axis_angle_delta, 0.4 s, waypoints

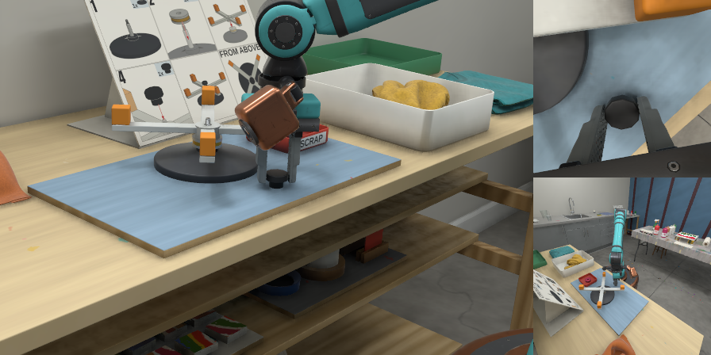R 578 68 32, 0 0 -100, -95 -30 0, 35. Camera 456 1260 466, 11 -93 -34, -99 -13 5

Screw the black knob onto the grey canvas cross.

position: 0.4 -0.2 1.9; rotation: 0.00 0.04 1.00 2.5; gripper: 0.0
